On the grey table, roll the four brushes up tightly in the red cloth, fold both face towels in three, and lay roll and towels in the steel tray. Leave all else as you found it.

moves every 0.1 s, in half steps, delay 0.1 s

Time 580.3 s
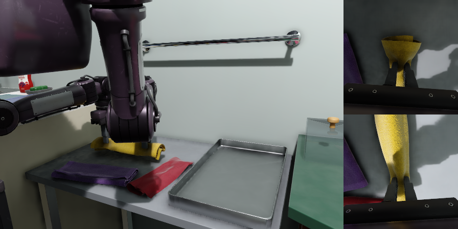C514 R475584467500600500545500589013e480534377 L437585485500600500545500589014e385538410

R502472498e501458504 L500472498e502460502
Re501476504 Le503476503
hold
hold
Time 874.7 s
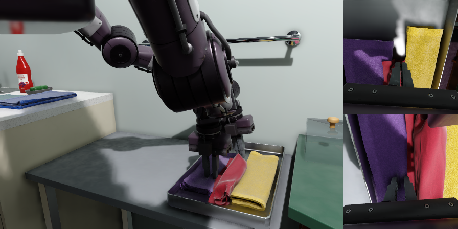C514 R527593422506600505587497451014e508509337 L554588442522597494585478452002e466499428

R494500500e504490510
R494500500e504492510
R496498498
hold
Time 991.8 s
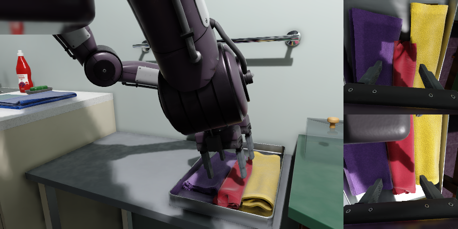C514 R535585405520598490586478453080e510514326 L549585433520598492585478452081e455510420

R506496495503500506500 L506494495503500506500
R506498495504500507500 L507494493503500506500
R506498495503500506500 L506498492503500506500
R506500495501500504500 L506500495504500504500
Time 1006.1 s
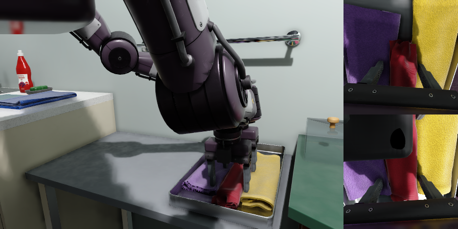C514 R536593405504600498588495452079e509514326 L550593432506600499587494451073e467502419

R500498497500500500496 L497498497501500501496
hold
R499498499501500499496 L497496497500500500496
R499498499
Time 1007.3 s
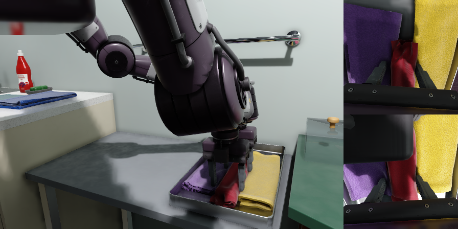C514 R535593405506600497587494452065e509515326 L549593432507600499587493451061e464505419

hold
hold
R499498499501502499496 L499498499501502499496
hold
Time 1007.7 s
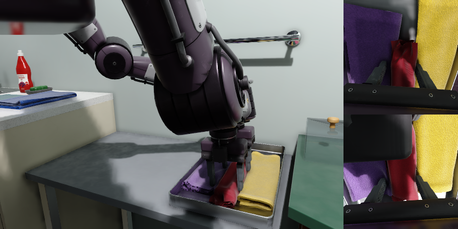C514 R535593405506600497588493453065e509514326 L548593432508600498587492452061e463505420

R499498499500500500500 L496498498500500500500
hold
R500500497500500500496 L497498497500500500496
hold
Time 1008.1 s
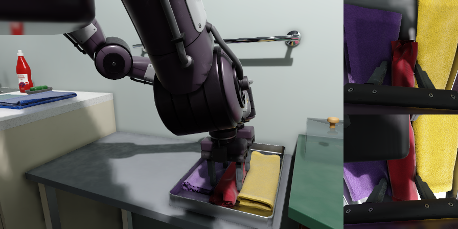C514 R534593406506600497588493452061e509514326 L548593432509600498587492451057e463505420

R499498499500500500497 L499498499500500500497
R497498500497500497500 L497498500499500499500
R496498501497500494500 L494496500497500494500
R493496501498500491500 L491496502498500491500
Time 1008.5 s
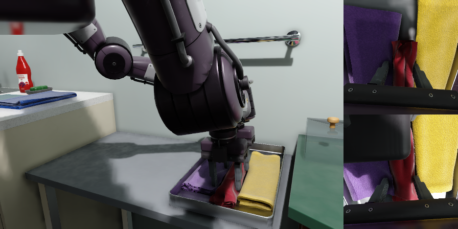C514 R534593405507600496588492452054e509514326 L548593432509600498587491451051e463505420

R493496501496500493500 L491496502496500490500
R494496500 L493496501
R497498500499500499500
hold
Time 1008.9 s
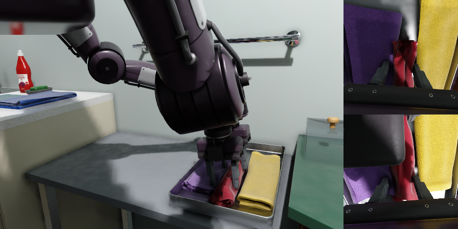C514 R533592406512599494587487452054e509514327 L547592433515599495586485451051e458508421

hold
hold
hold
hold
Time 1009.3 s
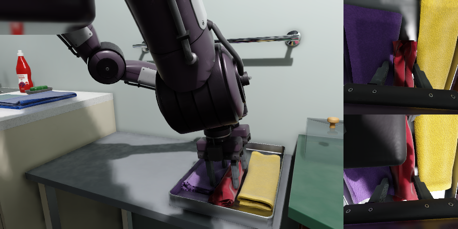C514 R534592406512599494587486452054e509514327 L547592433515599495586485451051e458508421

hold
L500500497
hold
hold
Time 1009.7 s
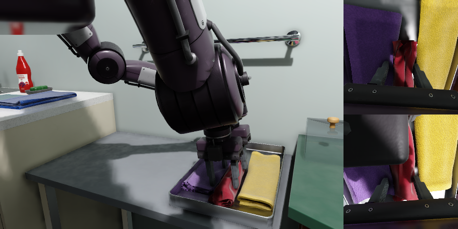C514 R533592406512599494587487453054e509514327 L547592433515599495586485451051e458508421

L499498499
hold
R499498499501500499496 L499498499500500500496
hold
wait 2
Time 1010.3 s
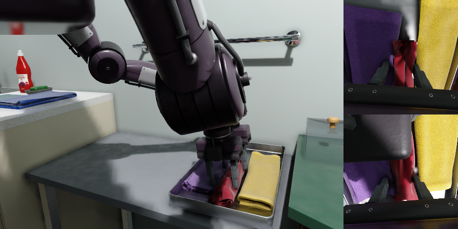C514 R533592406512599494587486452050e509514327 L547592433514599495586485451050e459508421

R499500496500500500497 L499498499500500500497
hold
R497500497499500499500 L499498499497500497500
R496498498495500491500 L496496498495500491500
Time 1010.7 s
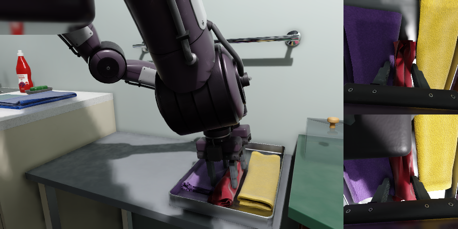C514 R533592406512599494587486452047e509514326 L547592433514599495586485451044e459508421

R494496500492500485500 L493494501492500485500
R493494501494500484500 L491494502491500484500
R494494503495498486500 L493494501492500485500
R497496500
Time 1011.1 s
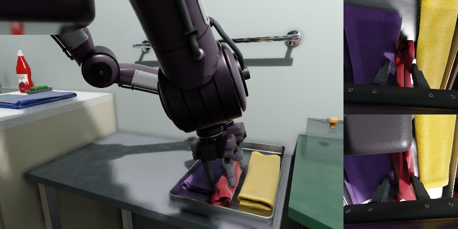C514 R532592406521597490585477453047e510513328 L546592433523597490584475452044e453511422

hold
hold
hold
R499498499500500500496 L499498499500500500496
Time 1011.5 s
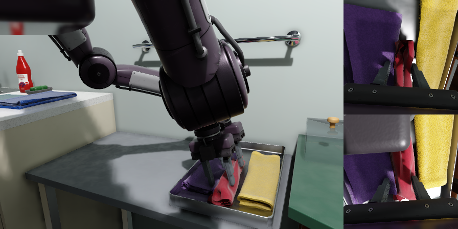C514 R532591407524596489585473454047e510513328 L546591433526596488583472453044e451511422

hold
hold
hold
L499498499501500499497
R499500499500500500496
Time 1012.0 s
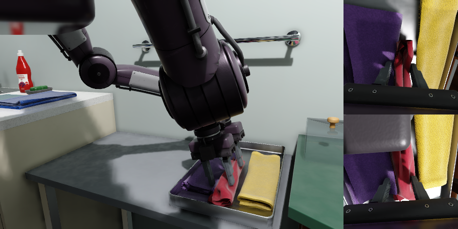C514 R532591407524596489585473454043e510513328 L546591434526596488583472453040e452511422

L497498497500500500500
hold
R499496499499500496500 L499498499497500497500
R496496498495500488500 L494496500495500488500
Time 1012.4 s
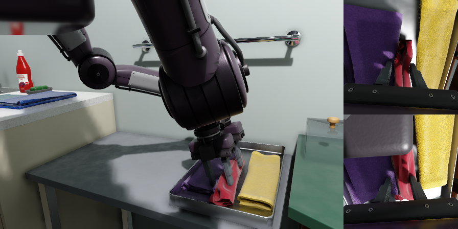C514 R532592407524596488585473454039e510513329 L546591433526596489583471453037e451512422

R493494501492500483500 L491494502492500483500
R491492502490502480500 L489494502491500481500
R491494502492502483500 L493494501494500484500
R494496500496500490500 L496496501498500491500
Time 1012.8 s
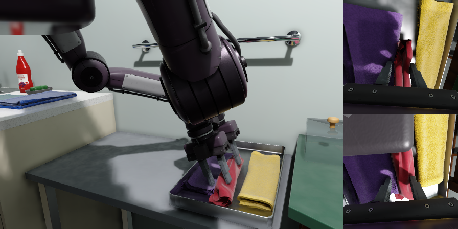C514 R531591407535592483581461456039e510511332 L545591434537592483580460455037e445514422

hold
L500498497500500500500
hold
hold
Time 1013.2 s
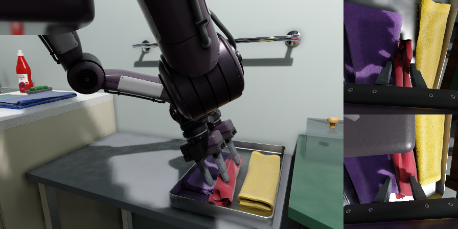C514 R530590408539590481579457456039e510510334 L544590434540590482578457455037e443514422

L500500497500500500505
L502500496
R500500497 L502500496
hold
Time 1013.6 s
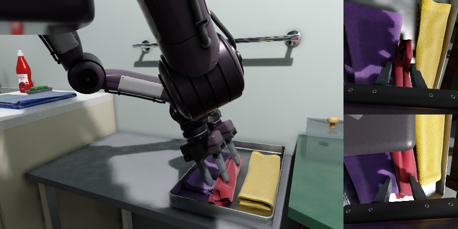C514 R530590408539590481579457456039e510510334 L544591434540590482578456456037e444514422

L500500497
hold
hold
hold
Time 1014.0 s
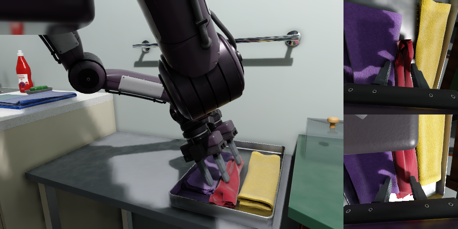C514 R530591408539590481579457456039e510510334 L545591434540590482578457456042e444514422

hold
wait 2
R499496499 L497496497
R496492498 L496494498
R496490498 L496492498
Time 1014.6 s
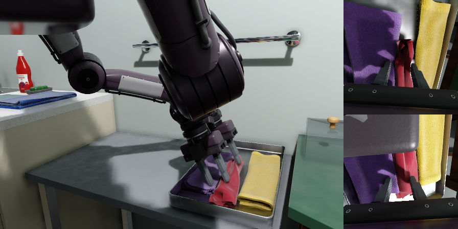C514 R530590408539590481579457456039e510510334 L544590434540590482578457455042e444514422

R496490498 L494488500
R494488500 L494486500
R494484500 L494486503
R493482501 L493484501
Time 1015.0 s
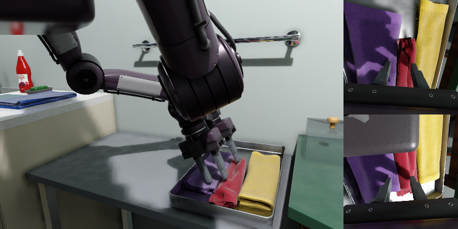C514 R529588408539590481579457457039e509511333 L543588434540590482578456456042e442515422

R493482501 L493482501
R493482501 L490482501
R493480501 L490480501
R491482502 L491480502
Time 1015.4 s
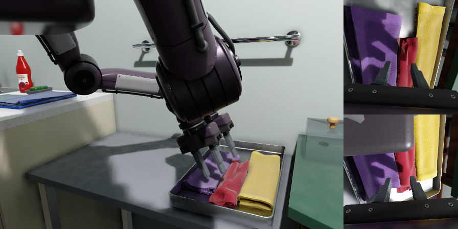C514 R528585409539590481579457456039e509511333 L542585435540590482578457456042e441515423

R494488500 L496486501e503500494
hold
hold
hold
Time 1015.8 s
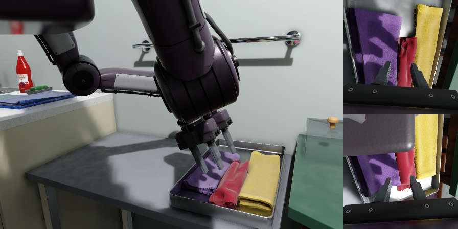C514 R527582409539590481579457456039e508511333 L541583436540590482578456456042e440516422

R499498484502500509540 L494488500501500501527
R500496473506500516540 L489478502
R503496468509500519540 L483474505501500504500
R504498469509500519540 L481474503501500504500
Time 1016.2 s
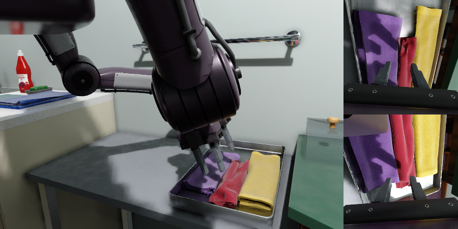C514 R527582406532594484582465455043e508514328 L539580437539590483579457455043e439516422

R503498470509500519536 L483474508503500503500
R500498473509500516500 L480478508503500506500
R500498476509500516500 L477478510
R501500475508500517500 L477478510501502504510
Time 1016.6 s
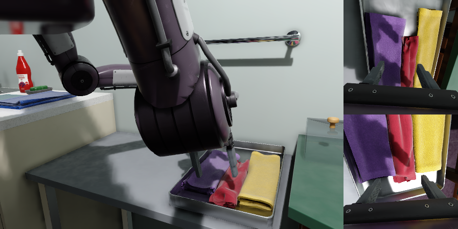C514 R527582400519598491586479453086e504518319 L535575438536592484580461455069e438516422

R500504476506500516500 L474478510503502506500
R498508477506500513500 L473478511503500506500
R500512479507500510500 L470480511503500506500
R500518479505500509500 L467482511503500506500
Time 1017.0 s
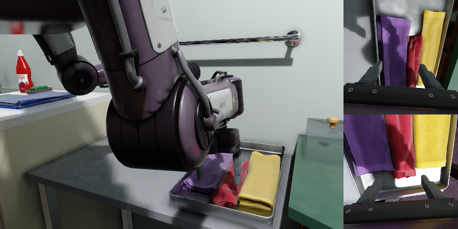C514 R528583395507600496588492453086e498520315 L530571441532593485581465454079e437515424

R498520483504500510500 L465480513505500506500
R499520487504500510500 L464480514505500506500e475476555
R499518493504500507500 L460482515503500506500e461460587
R499518496 L454484518501500507500e459454583
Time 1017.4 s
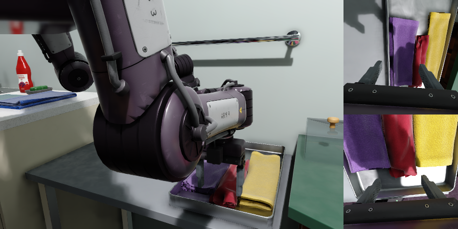C514 R528588392500600500588500453086e495521313 L522567445528595489583470452079e433514429

R497518497 L453484516501500507500e464456568
R500518497 L453482516503500506500e465458556
R500518497 L448484515503500506500e465460548
R500518497 L448484517503500506500e466460542
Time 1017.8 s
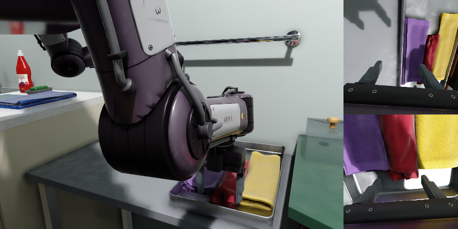C514 R527592392499600500588500453086e497521312 L512563449524597490584474452079e424504444

R497518497 L447484519503500506500e464458538
R500516497 L448486517503500506500e467456535
R500510497 L466492510501500504500e482472522
L489496502e498490507
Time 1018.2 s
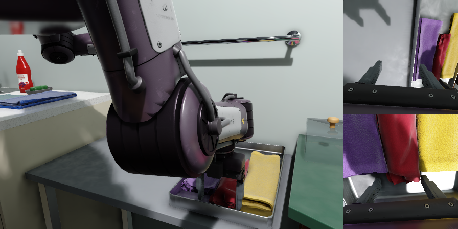C514 R527596392499600500588500453086e499521312 L501561453520598492585479452079e415495453

hold
hold
hold
hold
R499498499500500500496
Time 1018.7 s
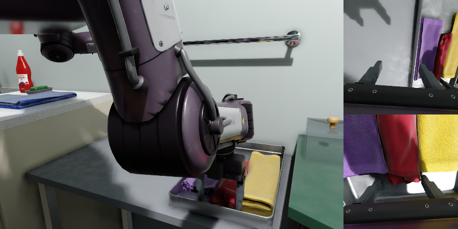C514 R527596392499600500588500453086e499521312 L500561453519598492585479452079e414494454

hold
R501498499501500499500
R501498499501500499496
hold
R500498497500500500496
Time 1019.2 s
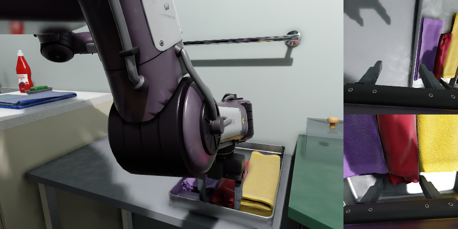C514 R528596392500600500588500453078e499521312 L500561453520598492585479452079e414494454

hold
R500498497500500500496
hold
R500498497501500499496
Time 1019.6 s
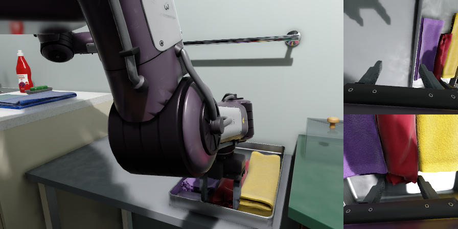C514 R528596392500600500588500453070e499521312 L500561453520598492585479452079e414494454

hold
R500498497500500500496
hold
R500498500500500500496
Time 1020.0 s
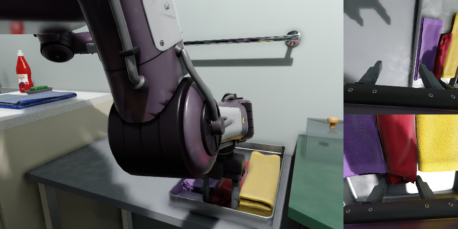C514 R528596392500600500588500453062e499521311 L500561453520598492585479452079e414494454

hold
R500498497500500500496
hold
R500498497500500500496
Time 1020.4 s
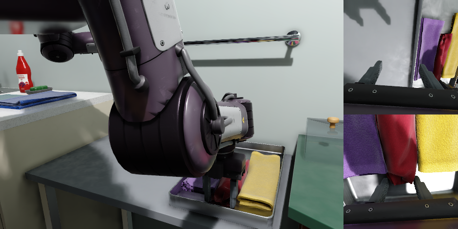C514 R528596392500600500588500453054e499521312 L500561453520598492585479452079e414494454

hold
R499500499500500500506
hold
hold
